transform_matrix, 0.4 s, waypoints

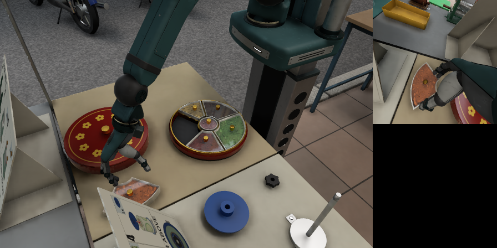R 648 263 97, -27 34 -90, 90 -24 -36, 79, tips 15 0 125, 24 94 126, 7 93 126. Base. Camera 700 705 701, -31 -64 -70, -90 44 1
matrix: 0.340 0.902 -0.265 0.648 0.908 -0.242 0.342 0.263 0.244 -0.357 -0.902 0.097; gripper: 0.079; thumb: 0.015 0.000 0.125; index: 0.024 0.094 0.126; middle: 0.007 0.093 0.126
base: 0.000 0.000 0.000

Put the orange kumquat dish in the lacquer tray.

matrix: 0.447 0.855 -0.263 0.687 0.860 -0.329 0.391 0.271 0.248 -0.401 -0.882 0.079; gripper: 0.078
